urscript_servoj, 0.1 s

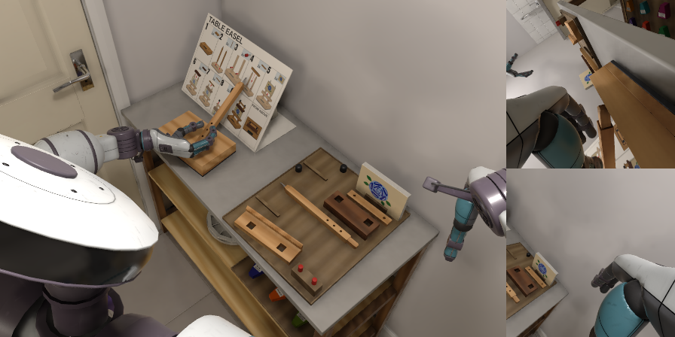R joints 9 110 12 127 81 -54 50, 576 -387 421, 0 0 -100, 100 0 0, 119, tips 21 -14 152, 30 130 154, 6 130 155. L joints 40 58 -43 84 -5 35 -28, 773 354 112, 98 -20 -3, 20 98 0, 32, tips 21 -32 153, 30 -84 155, 5 -84 154. Torso joints 521. Base. Camera -27 -307 1129, 55 34 -76, 52 -86 0
servoj([0.1631, 1.9276, 0.2107, 2.2143, 1.4127, -0.9447, 0.8723]) # right
rq_move(0) # right
set_thumb([0.021, -0.014, 0.152]) # right
set_index([0.030, 0.130, 0.154]) # right
set_middle([0.006, 0.130, 0.155]) # right
servoj([0.6988, 1.0120, -0.7592, 1.4726, -0.0946, 0.6076, -0.4839]) # left
rq_move(187) # left
set_thumb([0.021, -0.032, 0.153]) # left
set_index([0.030, -0.084, 0.155]) # left
set_middle([0.005, -0.084, 0.154]) # left
set_torso([0.521])
set_base([0.000, 0.000, 0.0000])

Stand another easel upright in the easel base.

servoj([0.1657, 1.9264, 0.2097, 2.2157, 1.4124, -0.9462, 0.8724]) # right
servoj([0.6434, 1.0416, -0.7263, 1.5205, -0.0713, 0.5995, -0.5084]) # left
rq_move(188) # left
set_index([0.030, -0.083, 0.155]) # left
set_middle([0.005, -0.083, 0.154]) # left
set_base([0.000, 0.000, -0.0001])
